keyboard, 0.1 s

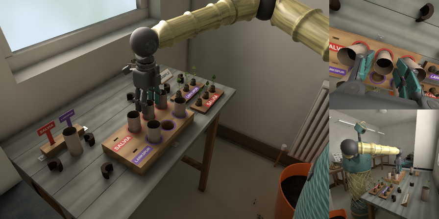R -62 499 657, 0 100 0, 58 0 81, 60. Camera 1451, 0 62 78, 100 0 0

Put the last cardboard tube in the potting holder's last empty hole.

> r6
